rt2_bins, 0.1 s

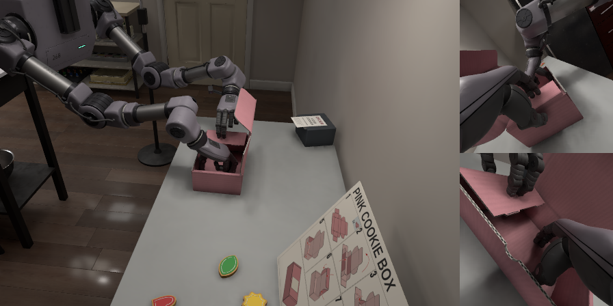R 705 -106 817, 1 0 -100, 82 58 1, 69, tips 15 3 124, 24 87 125, 5 87 125, -11 40 65, -27 38 59. L 667 23 880, 12 -41 -91, -24 87 -42, 42, tips 15 -18 124, 23 -74 126, 5 -76 126, -11 -40 66, -27 -38 60. Base. Camera 1084 -941 1506, -31 77 -56, 92 39 2

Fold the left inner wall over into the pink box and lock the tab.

0 128 128 128 128 128 128 76 128 128 128 128 128 128 128 128 128 128 128 128 128 128 128 128 127 126 141 132 128 195 128 128 128 128 128 128 128 128 128 128 128 128 128 128 128 128 128 128
